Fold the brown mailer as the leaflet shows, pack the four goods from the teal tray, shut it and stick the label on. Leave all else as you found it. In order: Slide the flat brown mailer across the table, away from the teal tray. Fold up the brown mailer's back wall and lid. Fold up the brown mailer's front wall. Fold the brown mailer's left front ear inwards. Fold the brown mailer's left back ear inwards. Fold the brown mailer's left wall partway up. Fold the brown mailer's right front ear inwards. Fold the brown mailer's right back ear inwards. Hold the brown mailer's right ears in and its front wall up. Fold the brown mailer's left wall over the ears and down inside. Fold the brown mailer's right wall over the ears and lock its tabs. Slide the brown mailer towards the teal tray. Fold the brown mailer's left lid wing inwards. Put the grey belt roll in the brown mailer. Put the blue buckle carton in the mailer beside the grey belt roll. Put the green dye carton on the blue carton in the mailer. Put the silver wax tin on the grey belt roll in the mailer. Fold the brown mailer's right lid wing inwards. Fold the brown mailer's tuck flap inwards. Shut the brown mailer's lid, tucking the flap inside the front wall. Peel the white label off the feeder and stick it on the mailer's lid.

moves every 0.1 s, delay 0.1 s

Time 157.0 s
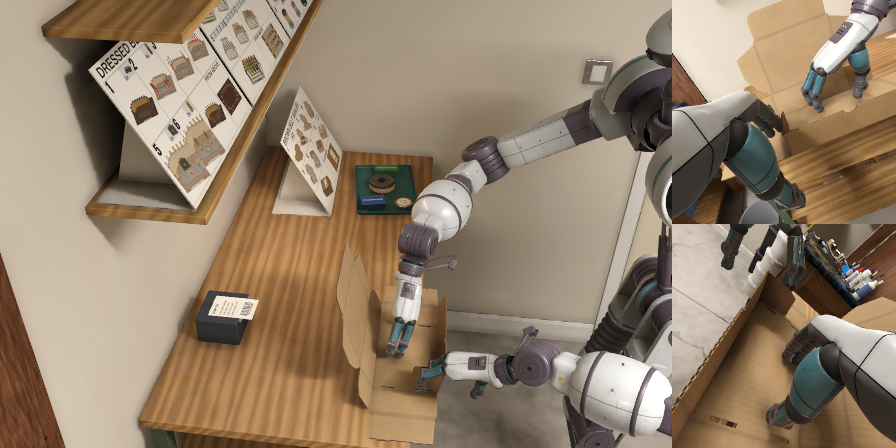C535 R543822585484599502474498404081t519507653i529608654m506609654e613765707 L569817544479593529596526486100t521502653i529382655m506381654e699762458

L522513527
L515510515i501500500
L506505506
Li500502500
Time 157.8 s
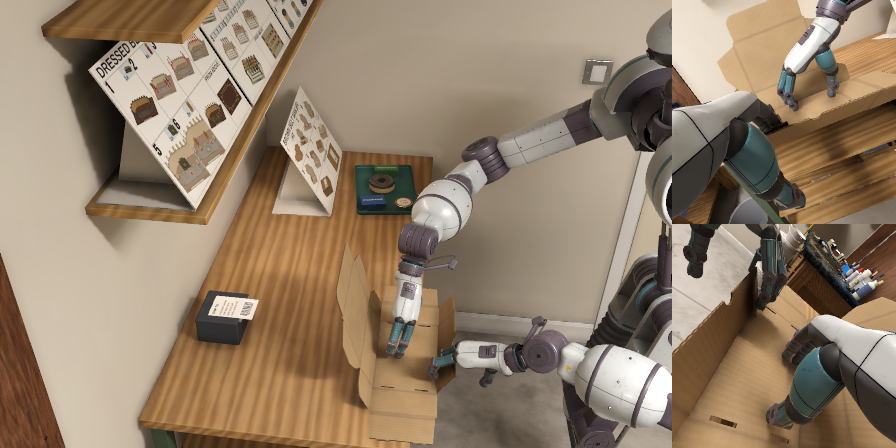C535 R543822585484599502474498404081t519507653i529609654m506609654e613764707 L577821553479593529596526486100t521502653i530381654m506381654e704768463

L482488476
L482486464
L489490458
L490494459501500497500i500499500
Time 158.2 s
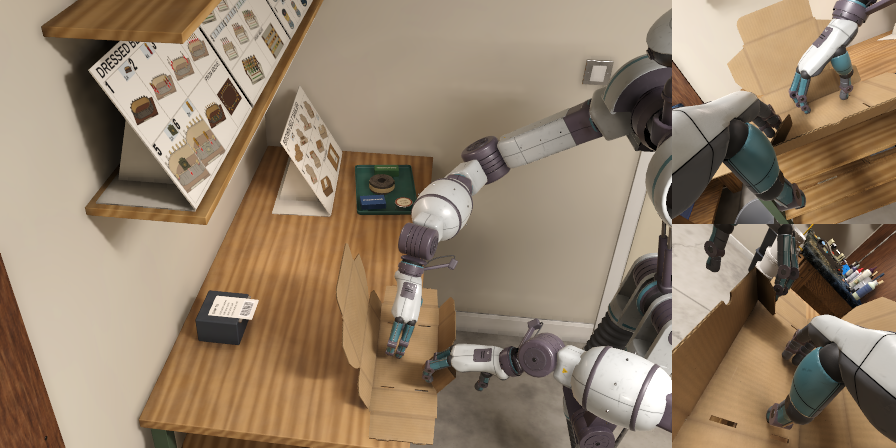C535 R543822585484599502474498404081t520507653i529609654m506609654e613764707 L572817545479593529596526486100t521502653i530383654m506381654e700760457

L482495463501500494500
L470496466502500490500e462462482
L461496469502500487500e461485494
L457496472502500486500e467514508
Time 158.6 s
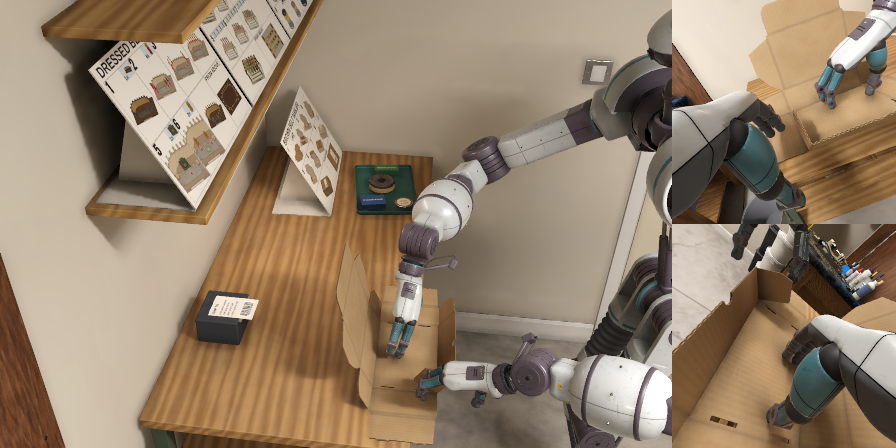C535 R543822585484599502474498404081t519507653i529609654m506609654e613765707 L565815530486594530597519487100t521502653i530382654m506381654e691743447

L458496477503501486500e469531517
L457496485503499488500e465538524
L455497494502498489500e458535526
L453498503501496490500
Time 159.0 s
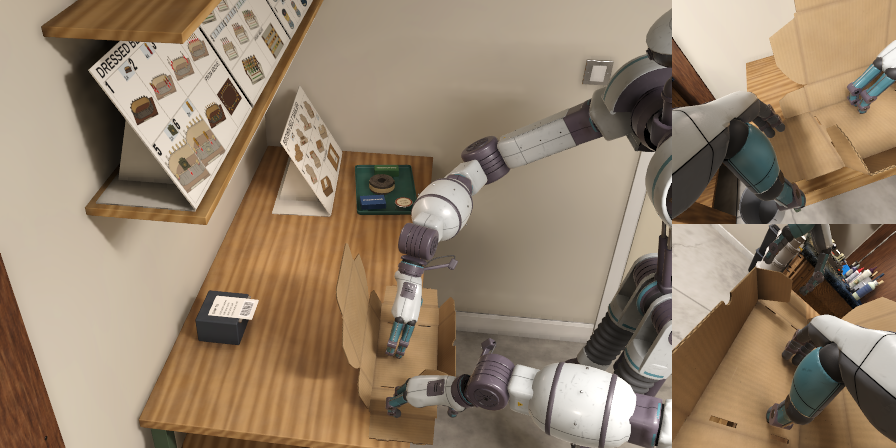C535 R543822585484599502474498404081t519507653i529609654m506609654e613765707 L549813520504594534599501487100t521502653i530382654m506381654e678752453

L451498508500495491500
L454500512500495492500
L461502515502496493500
L478505522505496495500
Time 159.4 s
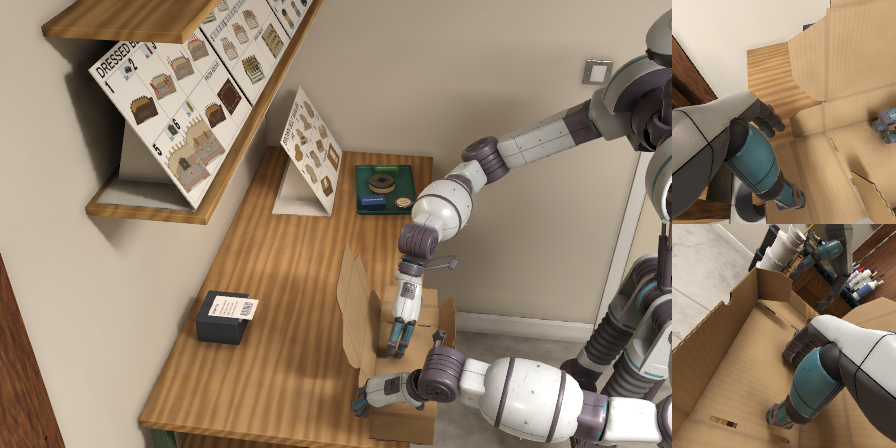C535 R543822585484599502474498404081t519507653i529609654m506609654e613765707 L531812522515592537599487492100t521502653i530382654m506381654e657762464

L497508529507497498500
L516507525504501501500
L529501515499505504500
L533496505494508508500
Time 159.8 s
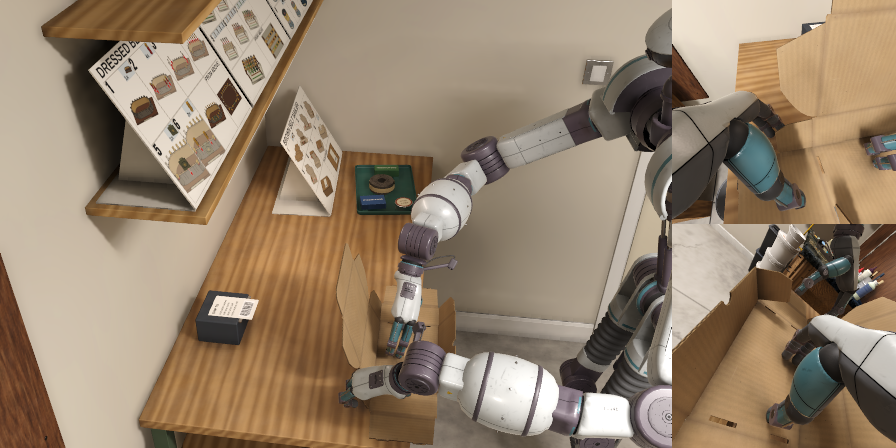C535 R543822585484599502474498404081t520507653i529609654m506609654e613765707 L528814533518588544598483493100t521502653i530382654m506381654e653767470

L534496501492511509500
L529499502492514509500
L522500503493515508500i500502501
L516502504495517505500
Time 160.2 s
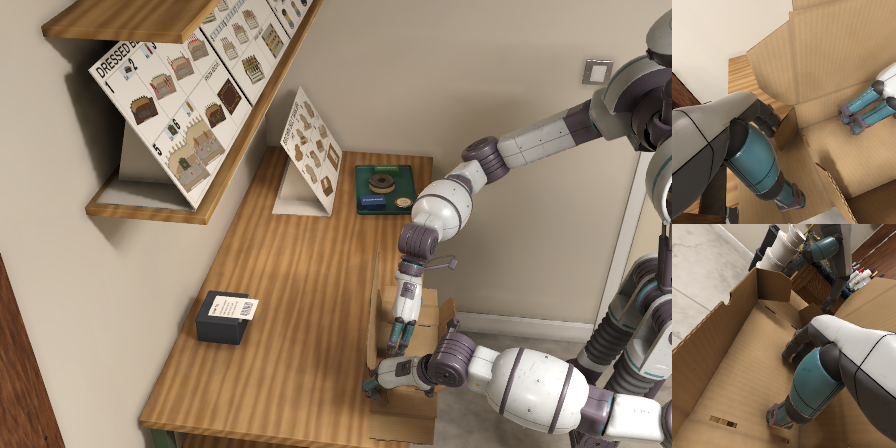C535 R543822585484599502474498403081t519507653i529609654m506609654e613765707 L542813534512595530597495478101t521502653i530380654m506381654e665761461

L511502505496518503500i500503501
L506502507497519502500
L502503510497519503500i501503500
L497503513497519503500
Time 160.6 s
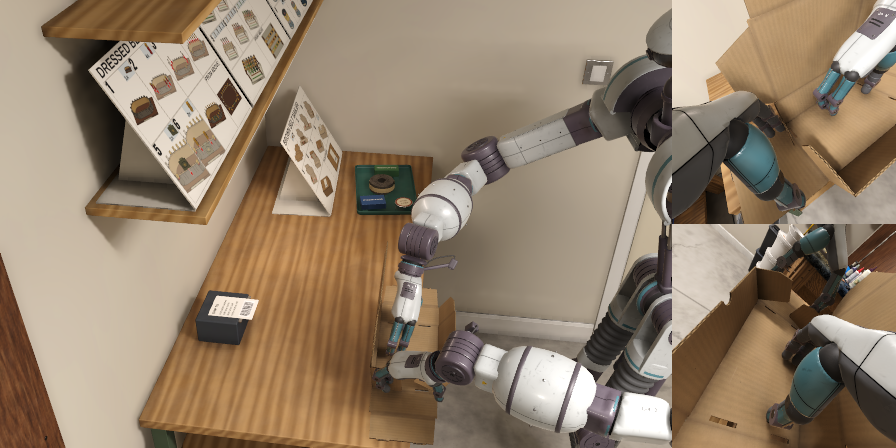C535 R543822585484599502474498403081t519507653i529609654m506609654e613765707 L546813535512597522590498457100t521502653i529382655m506381654e664759460

L494504516497519503500
L489504518496518504500
L488507521494517505500i500498500
L486508520493516506500
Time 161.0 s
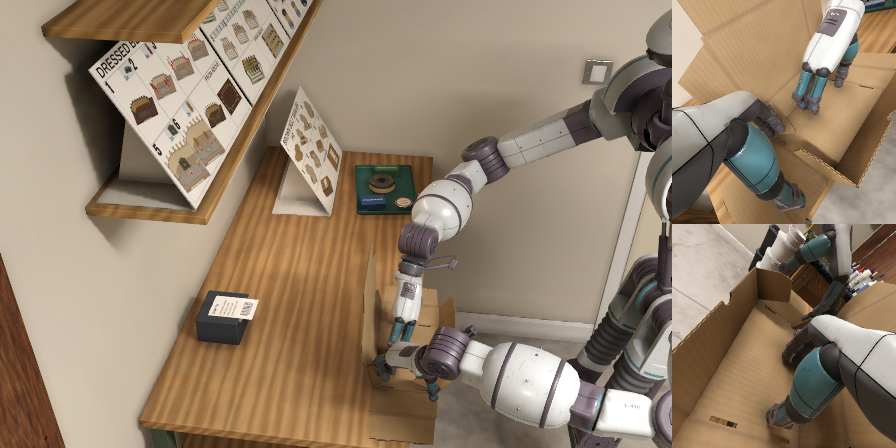C535 R543822585484599502474498403081t519507653i529609654m506609654e613765707 L545814541511598514576501435099t521502653i530385655m506381654e657762464

L485507518493516507500i500498500
L488506511495512505500
hold
hold
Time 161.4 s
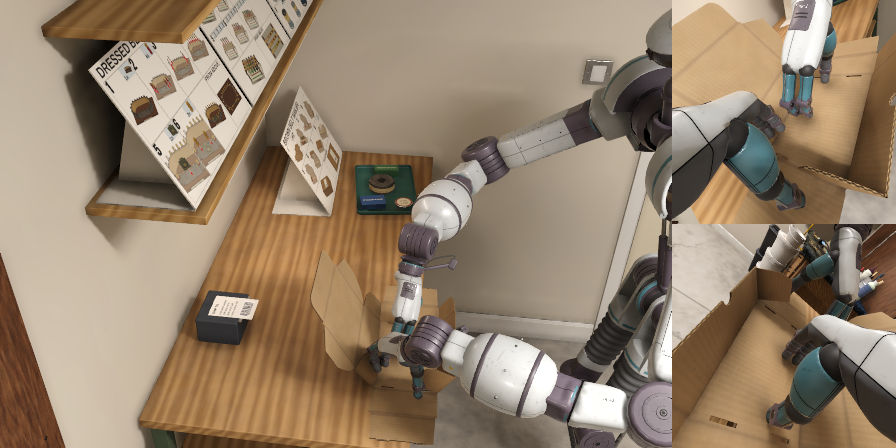C535 R543822585484599502474498404081t519507653i530609654m506609654e613765707 L539817547505600504561500421100t521502653i530382655m506382654e649765470

L499501499500500500500
L499501500
Lm500499501
L502498496502496498500
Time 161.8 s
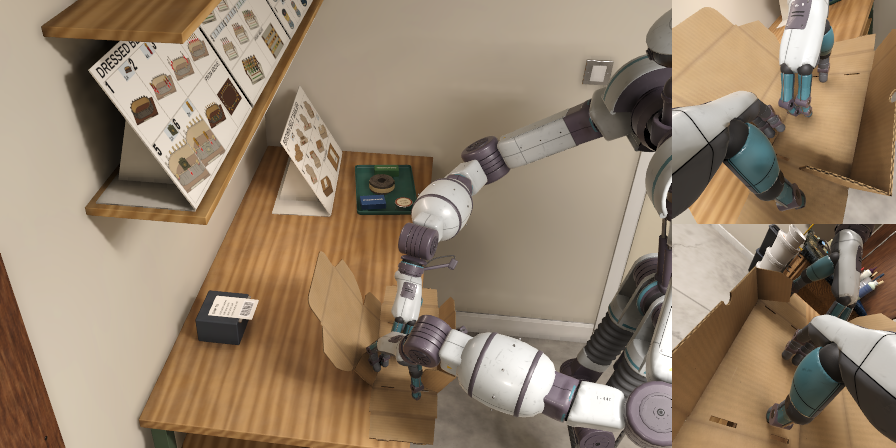C535 R543822585484599502474498404081t519507653i529609654m506609654e613765707 L539817547504600503560500420100t521502653i530382655m506382654e649765470

L507495489504490495500
L510492484506485494500
L510492483506483494500
L506494484506482494500m500500499
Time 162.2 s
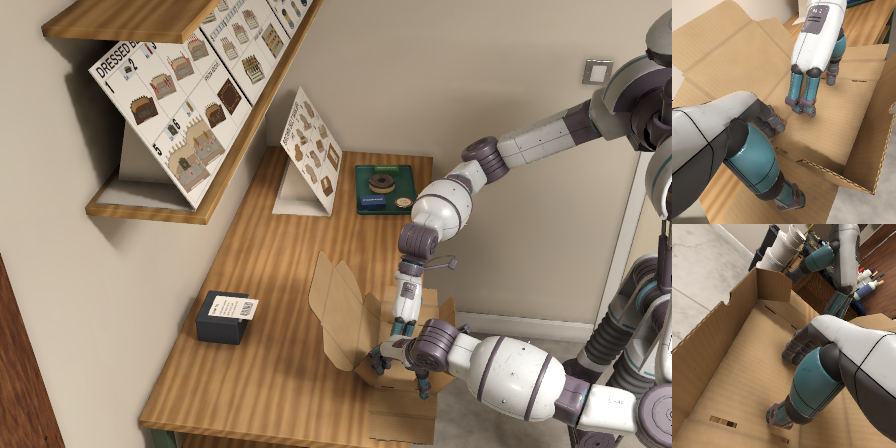C535 R543822585484599502474498403081t519507653i529609654m506609654e613765707 L542814543509599510571501430100t521502653i530382655m506381655e653763467

L501496485505482495500m500501499
L497498486505482495500
L496498486504482496500
L499499483503483497500
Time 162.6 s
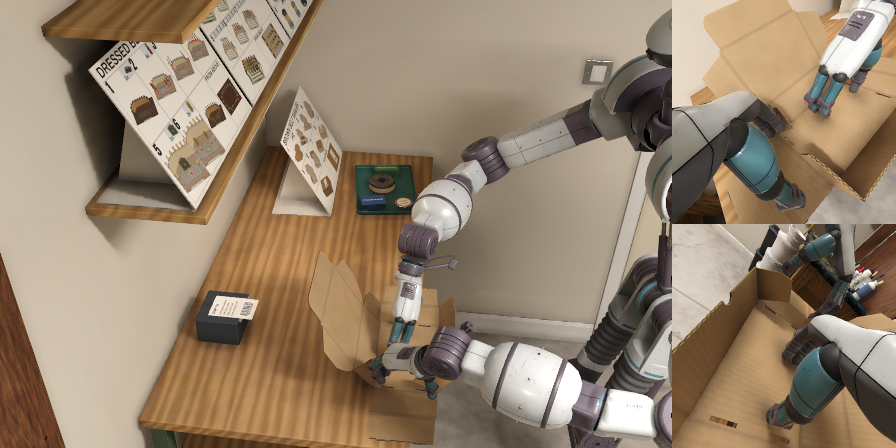C535 R543822585484599502474498404081t519507653i529609654m506609654e613765707 L543812538513597520587499450100t521502653i530382655m506382654e659761463

L504499480502486499500
L513501478502488503500
L522503479501490507500e539474475
L528505482500491510500e543470474
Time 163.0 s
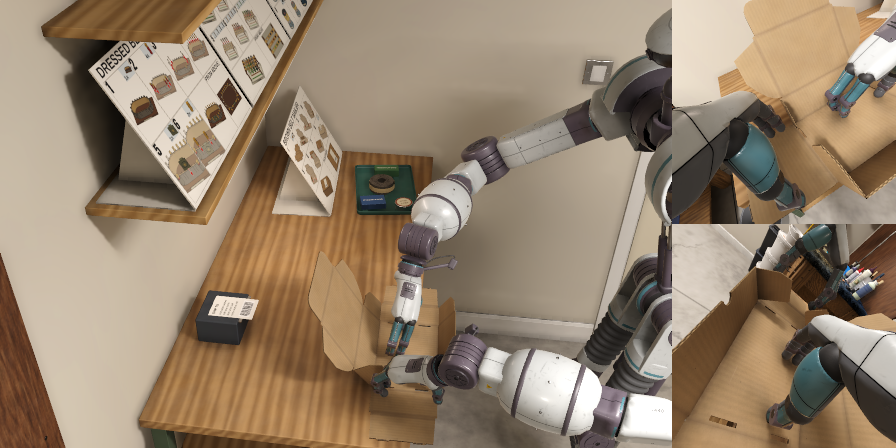C535 R543822585484599502474498403081t520507653i530609654m506609654e613765707 L546812530507596526595501468100t521502653i530382655m506382654e667758458

L527504486499492511500
L526506489500493511500
L523505490500493511500
L522507491500493511500
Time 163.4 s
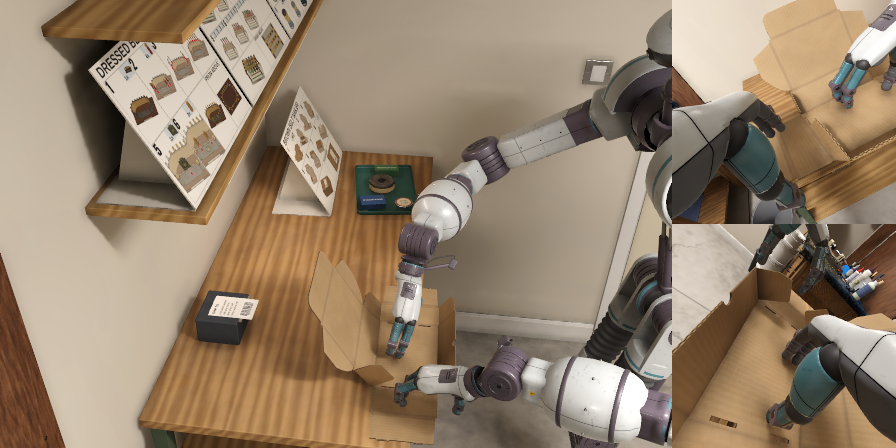C535 R543822585484599502474498404081t519507653i529609654m506609654e613765707 L556813524489596525596516479100t521502653i530382655m506382654e684748450

L522508491499493511500
L522511490499494514500
L520514490498496516500
L519519490497496518500
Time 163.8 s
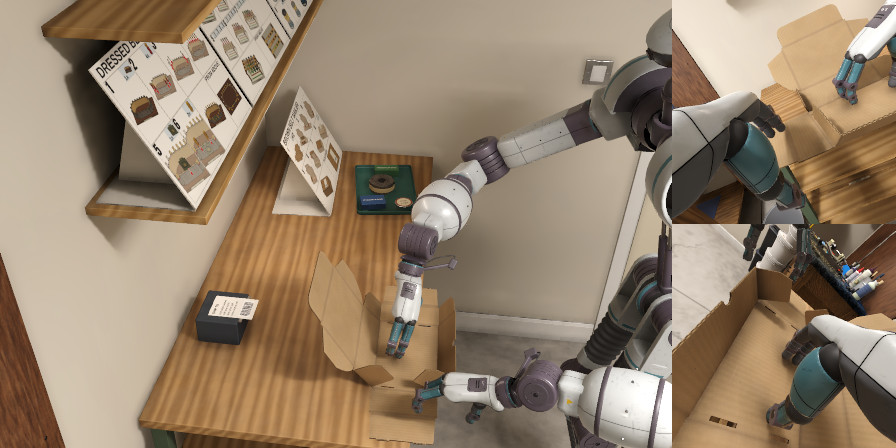C535 R543822585484599502474498404081t519507653i529609654m506609654e613765707 L564816520470592523593534487100t521502653i530382655m506382654e704755454

L517519491497496519500
L518520492497496519500
L517519492497497519500
L517521492497496518500
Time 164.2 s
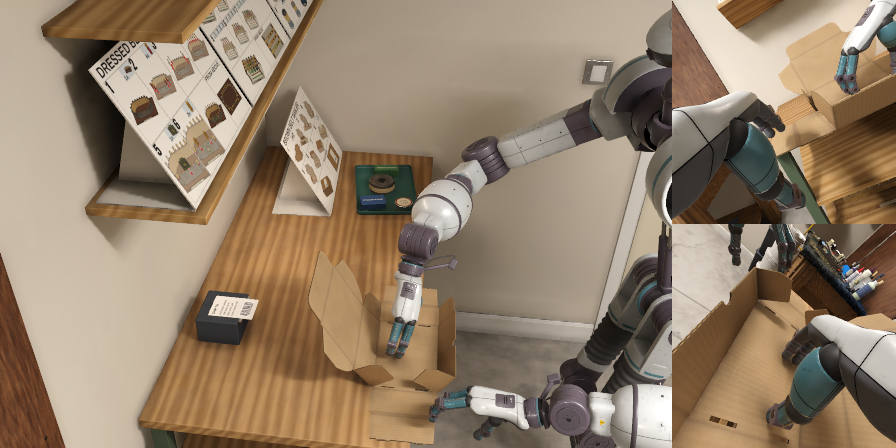C535 R543822585484599502474498404081t519507653i529609654m506609654e613765707 L570822516446582518582556490100t521502653i530382655m506382654e727771470

L516521491497496519500
L514523493498497519500
L510526493499497519500
L503532495500498519500
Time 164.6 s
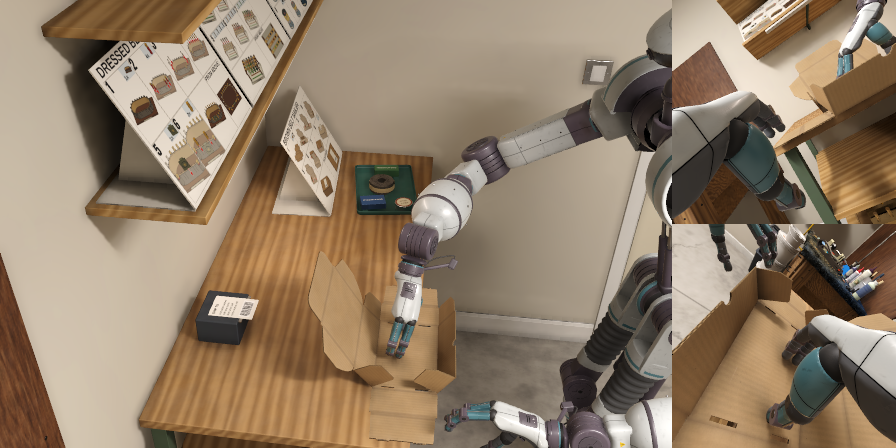C535 R543822585484599502474498404081t519507653i529609654m506609654e613765707 L576829513425565513565576491100t521502653i530382655m506382654e741782489

L497538497501499519500
L492540499502499518500
L489539500503499516500
L484529501502500512500
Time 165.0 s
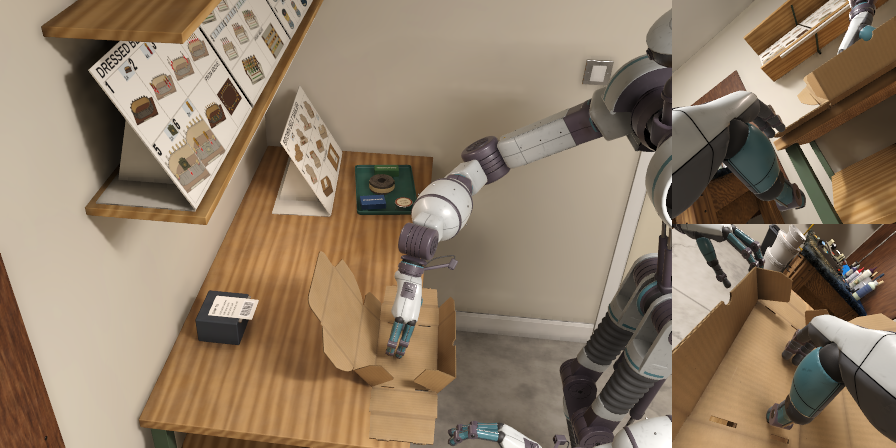C535 R543822585484599502474498403081t519507653i529609654m506609654e613765707 L575842511411543513542590494100t521502653i530382655m506382654e737794504

L477516502501500507500
L472505503
L470501504
L478500503500500499500
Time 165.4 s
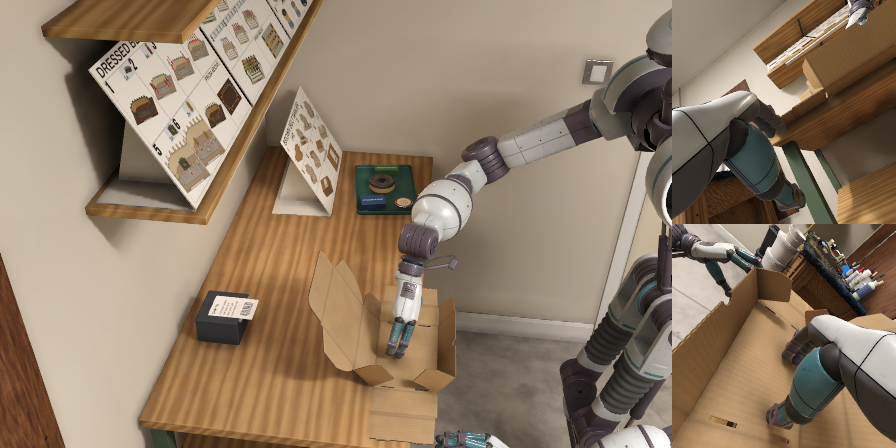C535 R543822585484599502474498403081t519507653i530609654m506609654e613765707 L566847512407534513533594495100t521502653i530382655m506382654e724801509

hold
hold
hold
hold
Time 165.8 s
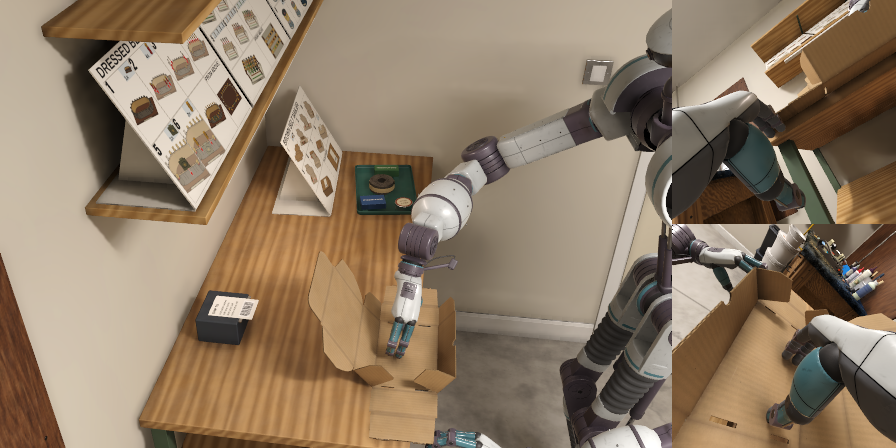C535 R543822585484599502474498403081t519507653i529609654m506609654e613765707 L562847513407534513534594495100t521502653i530382655m506382654e719803509

L495484499498501499500
L492467498496501498500
L492455499494502498500
L497456503492503497500m500499500
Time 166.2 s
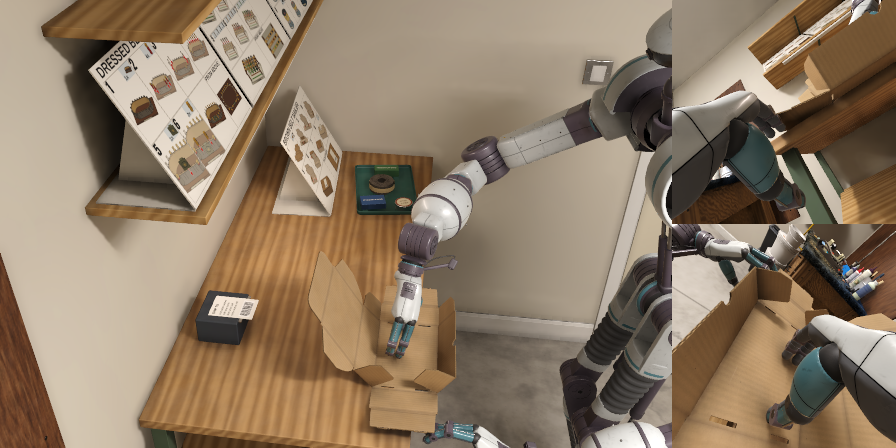C535 R543822585484599502474498403081t519507653i530609654m506609654e613765707 L560838512408536513535593491099t521502653i530382655m506383654e721801507

L497455506490505496500
L496457509487506494500
L495460514485507494500
L493463519484508495500i500498499
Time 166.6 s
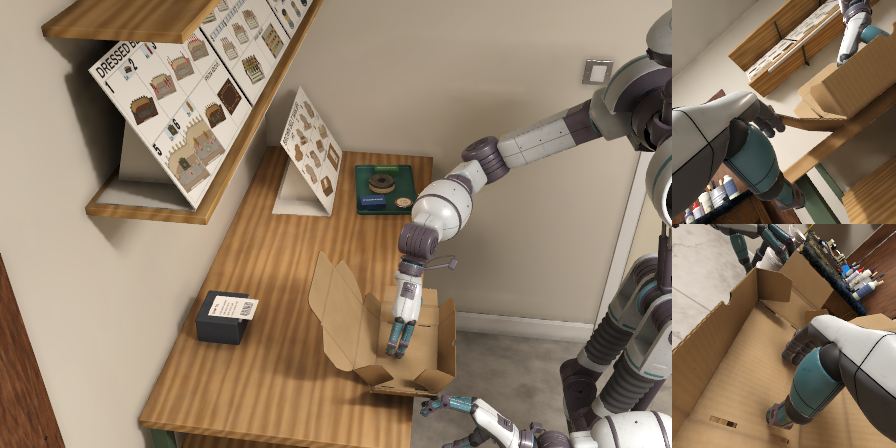C535 R543822585484599502474498403081t519507653i529609654m506609654e613765707 L559821515411544512540588474099t521502653i530383655m506382654e725793494

L491468524484510496500
L488473527484511497500
L485479530485512498500
L483483532485512499500
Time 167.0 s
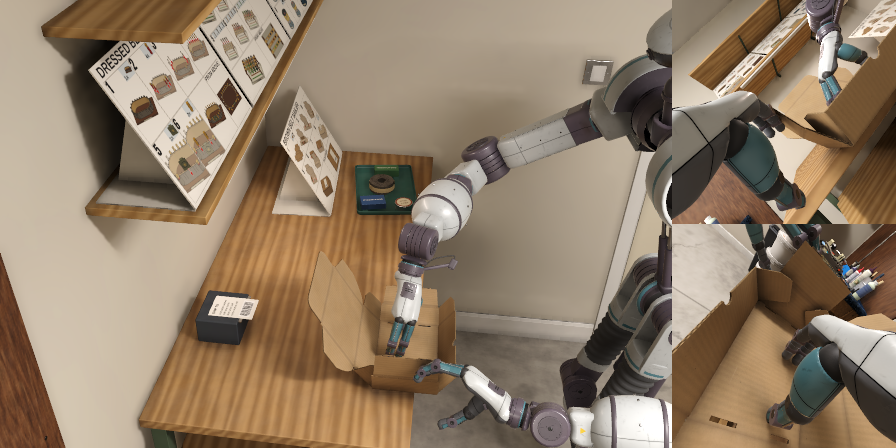C535 R543822585484599502474498403081t519507653i529609654m506609654e613765707 L556809525415552513539577450100t521502653i530382654m506382654e720781477

L481488532486513500500
L483492530487513500500i500499500
L489496518492509500500
L495499507
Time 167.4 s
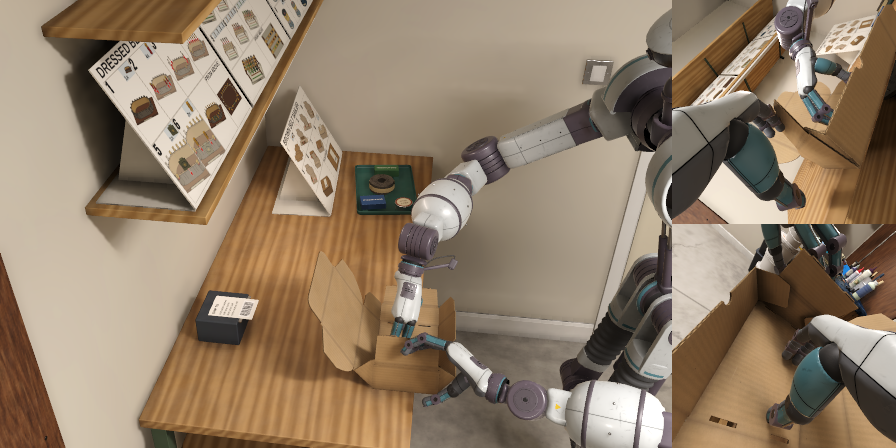C535 R543822585484599502474498403081t519507653i529609654m506609654e613765707 L549804538417554516529565430100t521502653i530382654m506382654e703770463

hold
Li500500501
L499500500
Rt502499500i501502500m500501500 L502502494502498500500t500496500i501505500m500504500
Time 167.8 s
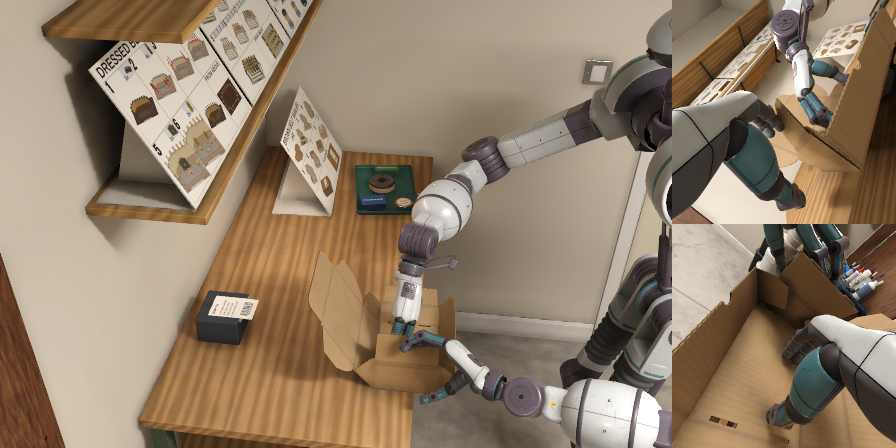C535 R543822585484599502474498404081t519507653i529609654m506609654e613765707 L549804539418554517528565429100t521502653i529381655m506382654e699767461

Rt502496500i500505500m500504500 L509505483508493500500t500495500m500505500
R501508502t502492500i500508500m500508500 L515511474513489499500t500495500m500505500
R501506502t502491500i500509500m500508500 L517514471515487500500t500495500i500503500m500505500
R500500502t503489500i501508500m500505500 L516516471515487501500i500503500m500502500
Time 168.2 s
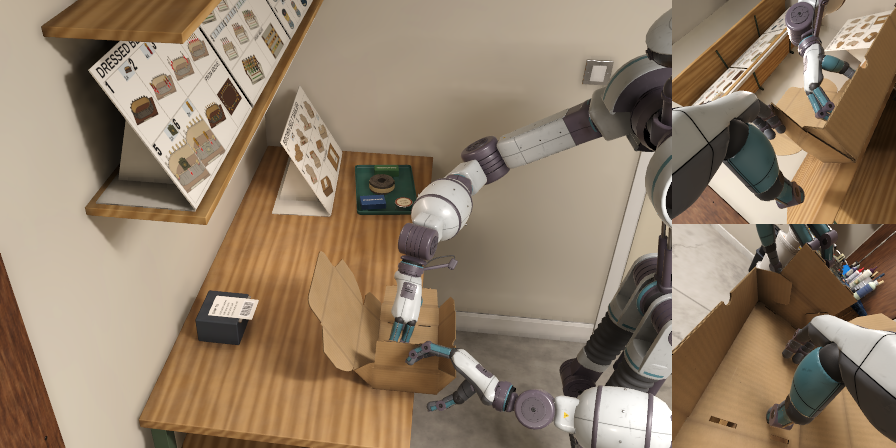C535 R543822585484599502474498403088t519506653i529614654m506615654e613765707 L553806531417553516535573441090t521497653i530386654m506387654e708773467

R500493502t503491499 L515520472514488502500t500486501i500510501m500505500
R501483503498502499500t502495500i500502500 L516519474513490502500t501475499i500517500m500508499
R505473505496505497500t500501500i500499500e502492513 L520516479511492502500t500502500i500499500m500501500
R509466509494508496500e506493519 L525510484508494501500
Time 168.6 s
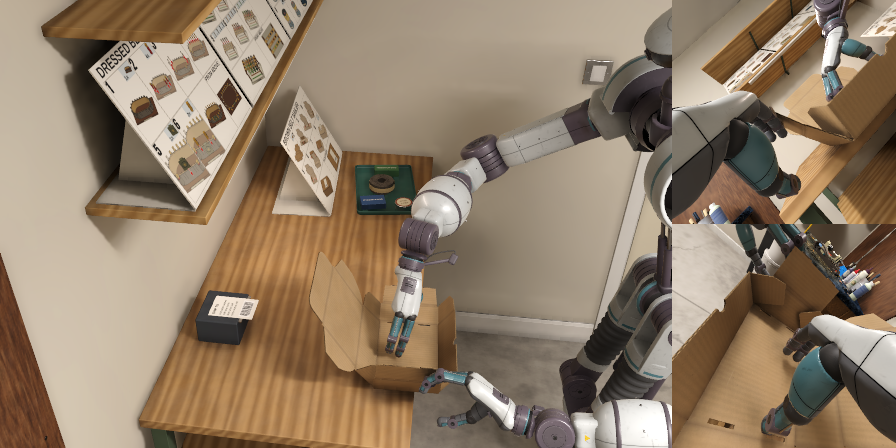C535 R544817586485599501472496404103t522495653i530619654m506618654e613764709 L559813520414549513541583462062t522479653i530400655m506394654e723784481

R512460514492511495500e511495524 L528503490m500496501
R514461516491514494500e515499525 L527496495501498498500
R514467517491515494500 L522491499499498495500
R514476516493514496500 L514486504498497491500
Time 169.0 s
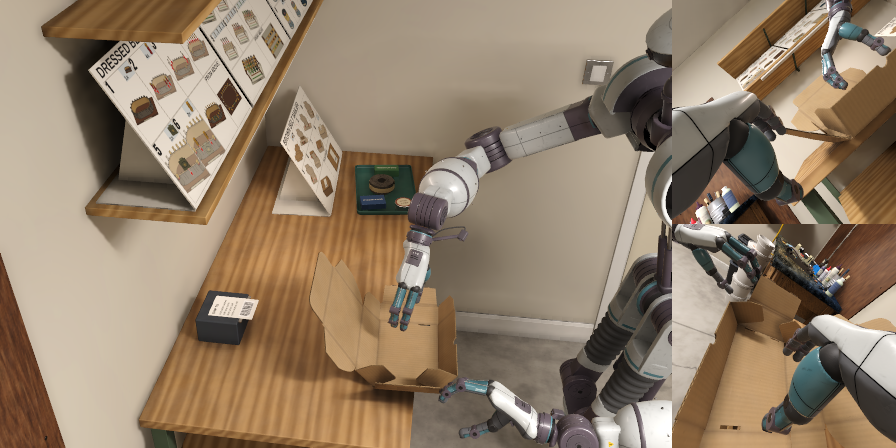C535 R549801591491599491456488411100t522498653i530618654m506618654e617762718 L570813517414549512543584469084t521494654i530390655m506390655e735783486

R513484516496514497500 L505480507496497487500
R513490515497515498500 L500476511495497484500
R512493515498515499500 L497473511494497482500
R513495515498514499500 L497474512494497482500
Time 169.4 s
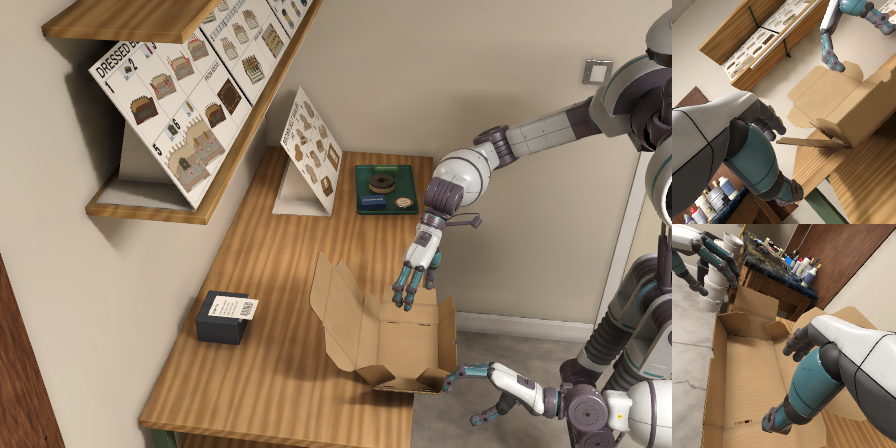C535 R555794597492599486439484423100t522498653i530618654m506618654e625764725 L572805520424565506559573466084t521494653i530389655m506390655e738776480

R513494515498514499500 L496473513494497482500
R513494515498514499500 L496474514494497482500
R513494515499514499500 L496473514494497482500
R513494515499514499500 L496474513495498482500e447468463
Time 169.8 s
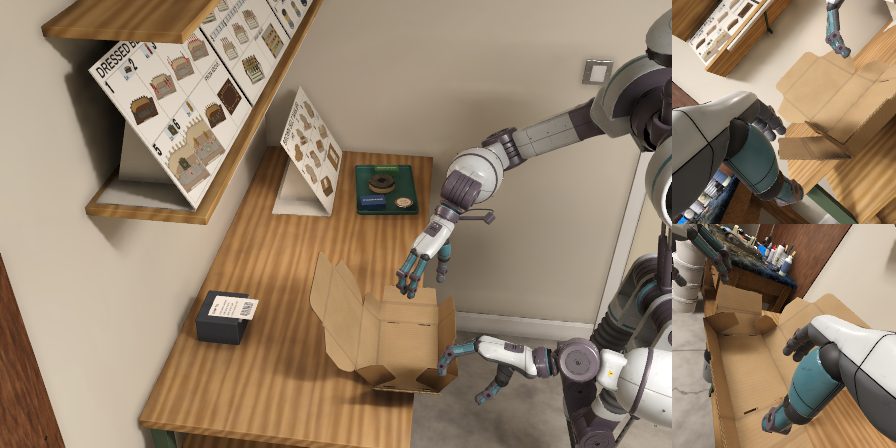C535 R560791604490598484424483437100t522498653i530618654m506618654e632768730 L572795525443582497577552463084t521494653i530389655m506390655e727766466

R513494514498514499500 L495476513495498482500e440465464
R514496513498513499500 L495480513494501484500e441463468
R515499511499512500500 L493486514494505487500e445463474
R516502509499510500500 L492492515495510491500
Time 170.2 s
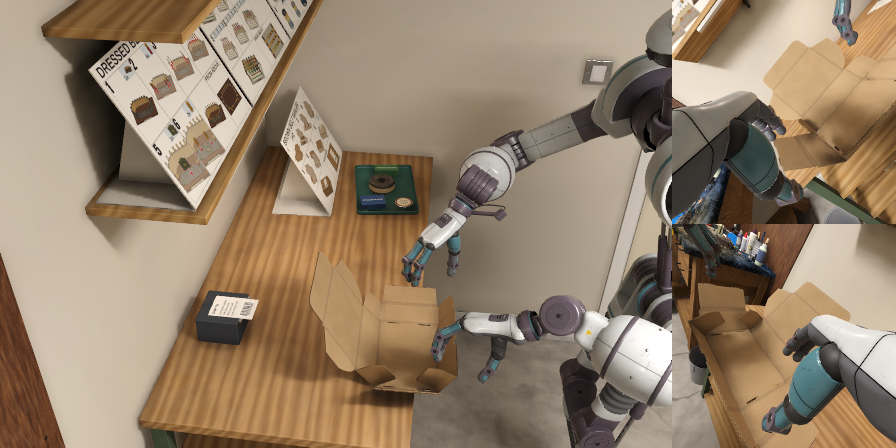C535 R565789609489598484413482453100t522498653i530618654m506618654e639772732 L571787530463592489587530460084t521494653i530389655m506390655e705754453

R517504506498508501500 L490499515497515494500
R517507505498507501500 L489505516498518495500
R518507505498506501500e516509504 L488505516498519496500
R517507505498506500500e516508504 L488505516498519497500
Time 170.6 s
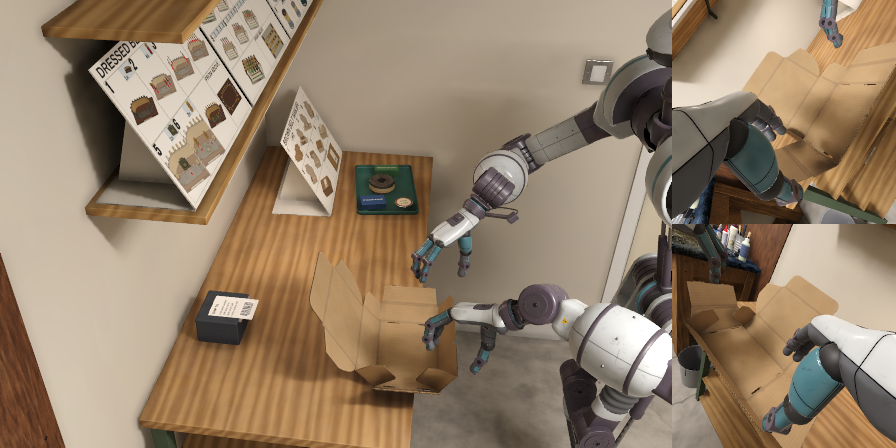C535 R572791612485597482409480464100t522498653i530618654m506618654e647776733 L567786536469595491579520442084t521494653i530389655m506390655e688739446

R517507505498506500500e517509503 L488506517498519497500
R517506504498507501500e519509501 L487505517498519498500
R518507504498507501500 L488506517499519497500
R518507504498507501500 L488505517499519497500
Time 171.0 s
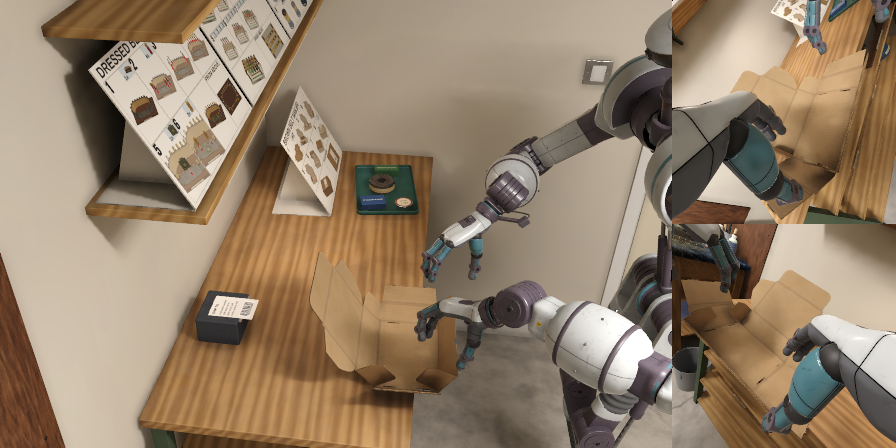C535 R579793614483597481406478474100t522498653i530618654m506618654e654779735 L563788543470595494561515422084t521494653i530389655m506390655e676735446

R518507505498506501500 L488505517498519497500
R517508505498506501500 L488506518498519497500
R517507505498507501500 L487505517498519497500
R517507504498507500500 L488505517497519496500
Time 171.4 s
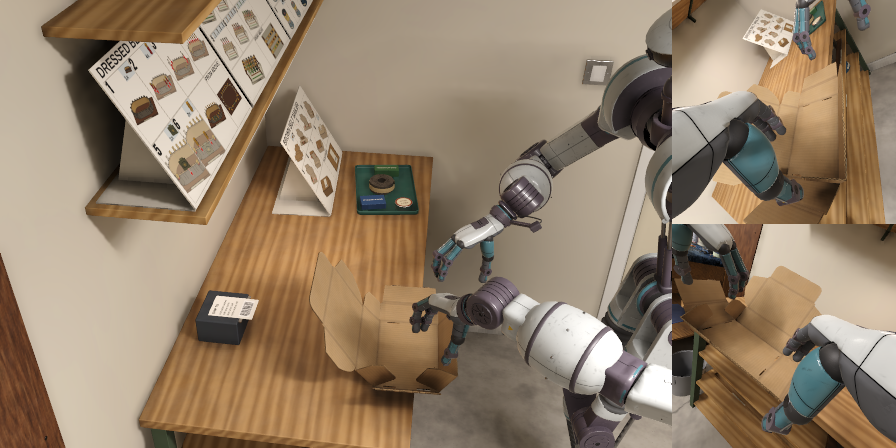C535 R586796616480596479404476483100t522498653i530618654m506618654e663783735 L558791550473596499539510408084t521494653i530389655m506390655e666741450

R518506504498506501500 L488505517497519497500
R518509504498507501500 L488507517498518497500
R518512502498507501500e521509497 L488511517498516497500
R518519496498508500500e522513491 L488518517498513497500
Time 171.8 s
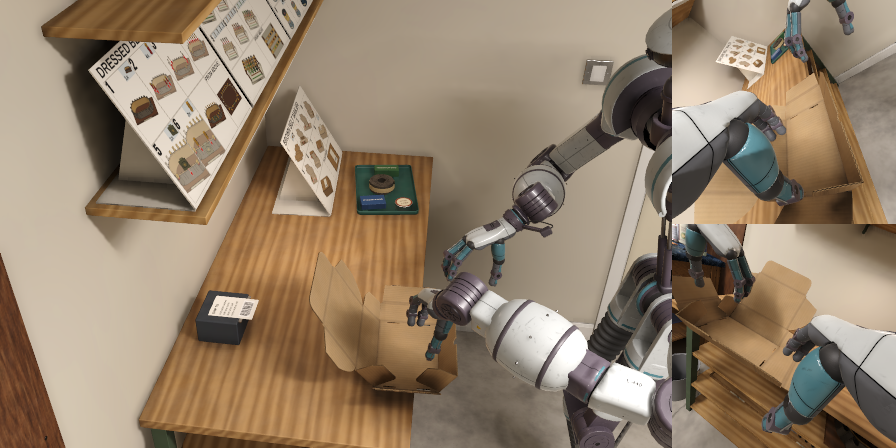C535 R593799617476595478404474494100t522498653i530618654m506618654e672787735 L553793557477597502514506401084t521494653i530389655m506390655e654749458

R518528490498509500500e527519483 L488528517498509498500
R520537485497510500500e533524476 L487536516
R521543481497511500500e535525472 L487543515
R516535484498509501500e528519476 L490536512500500500500
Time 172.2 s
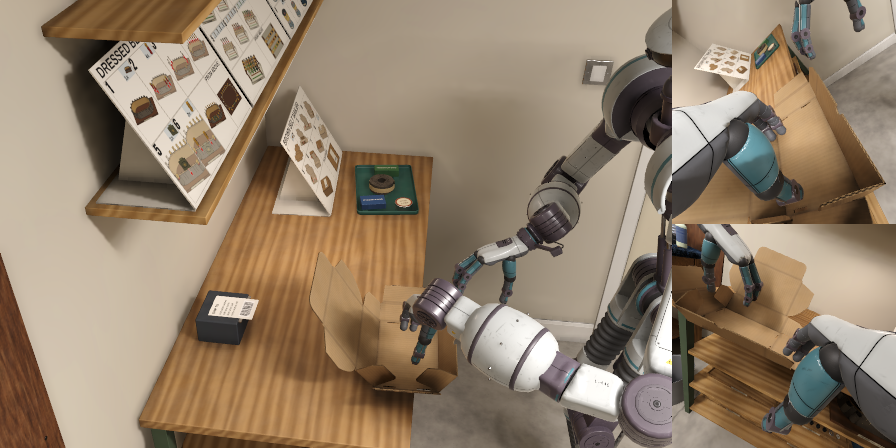C535 R600811613474594478404475507100t522498653i530618654m506618654e683794729 L548805564480598503503503400084t521494653i530389655m506390655e645757467

R508518491499505501500 L494517507
R502505498 L499504502
hold
hold
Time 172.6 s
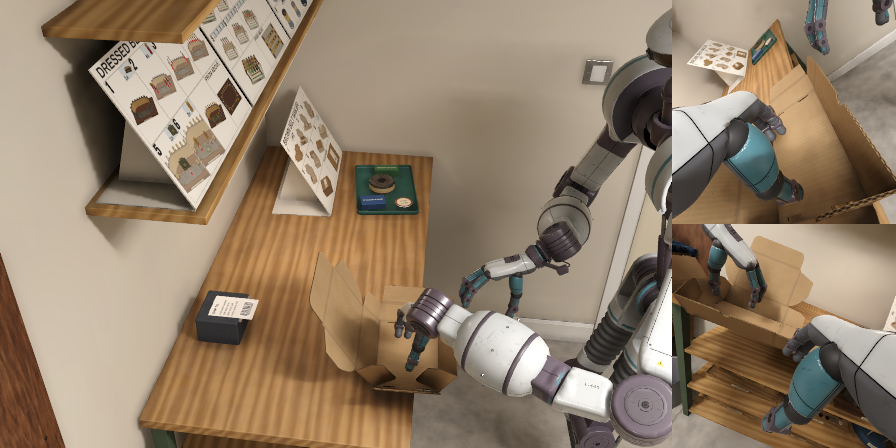C535 R603818610471593478404474514100t522498653i530618654m506618654e690799722 L546812566480598503503503400084t521494653i530389655m506390655e643762472

hold
hold
R499501500
L500500499
hold
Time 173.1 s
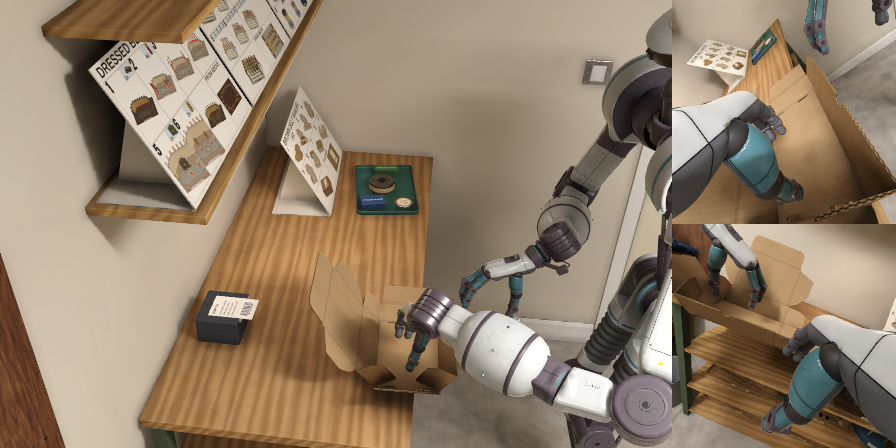C535 R603818610471593478404474514100t522498653i530618654m506618654e690799722 L546812566480598503503503400084t521494653i530389655m506390655e643762472

R499500500
hold
hold
R497504505500498500500 L501512502500499500500
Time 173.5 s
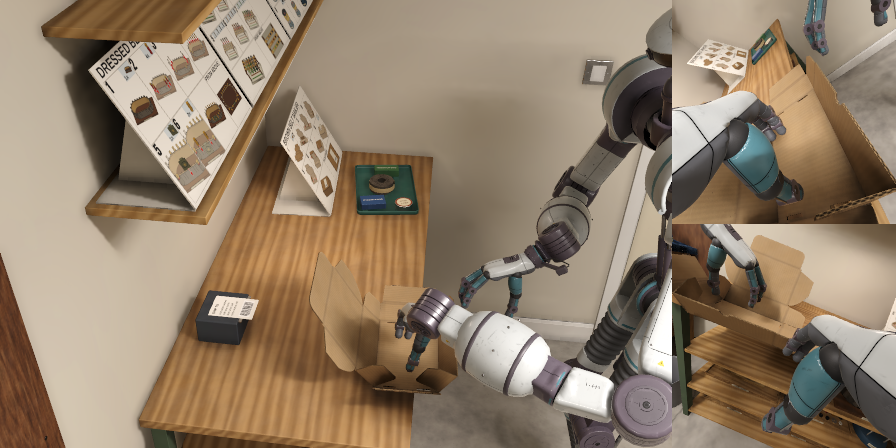C535 R602818610471593478404474514100t522498653i530618654m506618654e690799722 L546812566480598503503503400084t521494653i530389655m506390655e644762471

R494508509500497500500 L501523504500497500500
R493509510500497500500 L501528505500497500500
R494506507499497500500 L500522504500497501500
R497503504 L500516502
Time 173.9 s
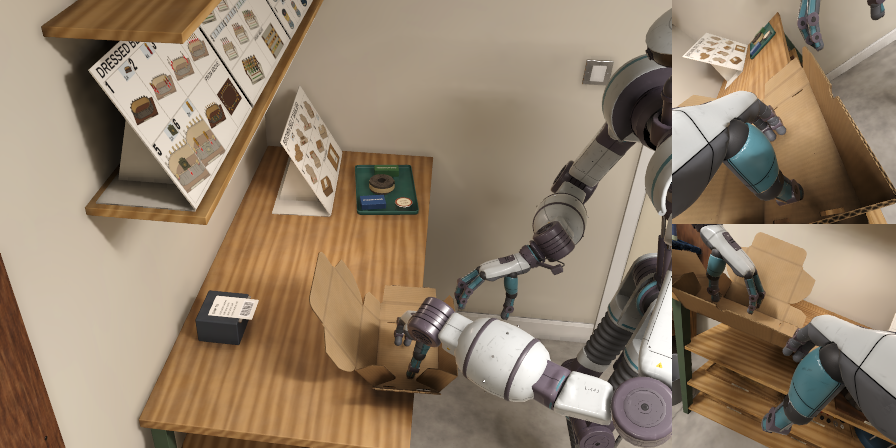C535 R600821613472593477404474510100t522498653i530618654m506618654e690797726 L546820567480598502506503400084t521494653i530389655m506390655e645765473

R500502501 L501512500
L501510499
Lt501499500i500501500
Lt502499500i501501500
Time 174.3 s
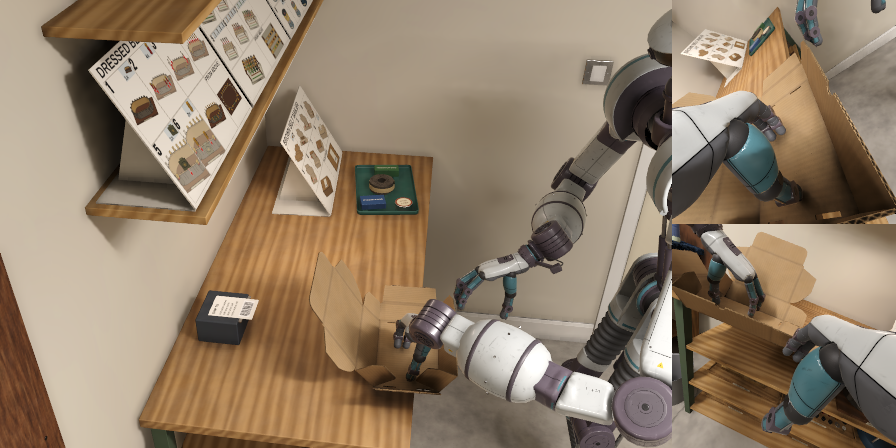C535 R600822613473593476404474509100t522498653i530618654m506618654e690795728 L547822568479598501508503400085t520495653i529389655m506390655e645766474

Lt503499500
hold
R498499500 Lt503498500
Lt504498501
R497499500 Li502502500
R497499500
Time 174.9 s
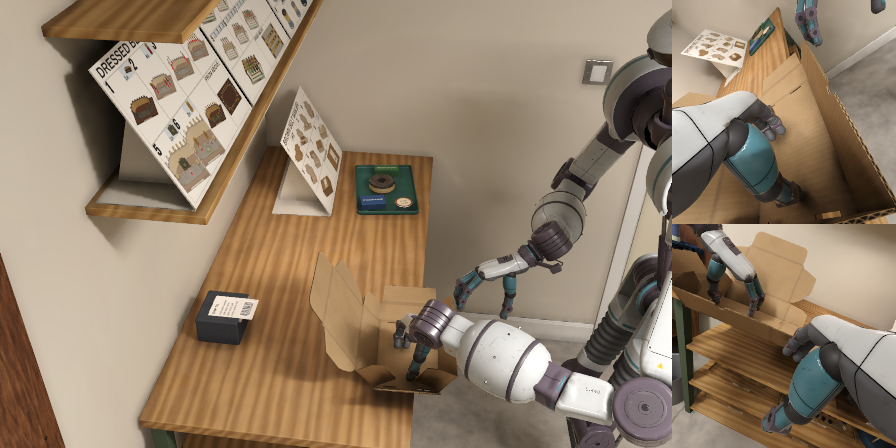C535 R600822613473593476404474509100t522498653i530618654m506618654e690795728 L547822568479598501508503400085t520495653i529389654m506390655e645766474

Lt504498501
Lt504497501i501503501
Lt505497501i501503501
Lt505497500
R491499498501501500500 Lt503499500
R479497497501502500500e484504491 Lt502495500i500505500m500502499
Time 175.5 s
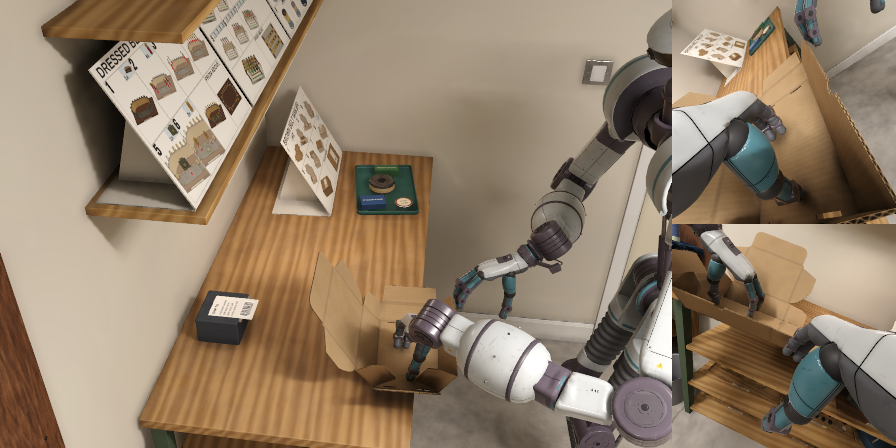C535 R600822613473593476404474509100t522498653i530618654m506618654e689795728 L546822568479598501508502400085t520495653i530389655m506390655e645766474

R469493497500502500500e476503490 Lt501489500i500509500m500504499
R464489498e473501492 Lm500503500
R464486495e472501489 Lt502491500i500506500m500501500
R465487490e471502484 Lt502494500i501504500m500499500
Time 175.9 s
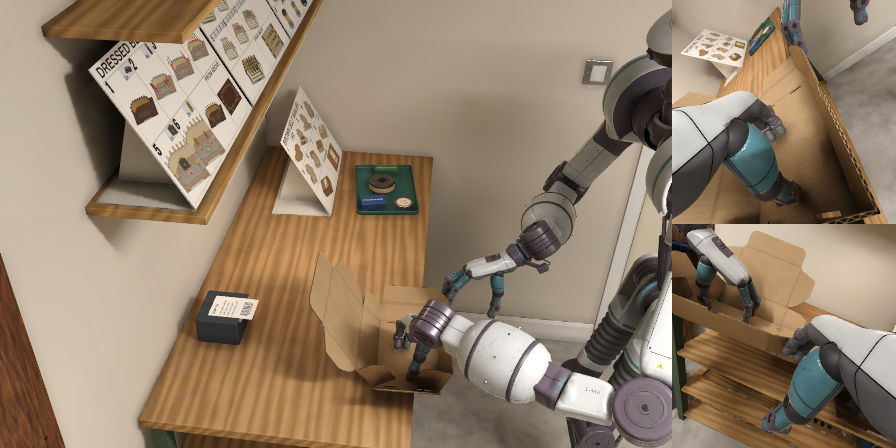C535 R590819613472593477404474511100t522498653i530618654m506618654e682796725 L547822568479598501508503400082t520494653i529390654m506393654e645766474

R470491482e473505477 Lt502496500i501503500m500498500
R477496473e477509471 Li501502501
R488501467i500503500e483512467 Lt502497501
R498505464e490513466 Lt502497501i500501501
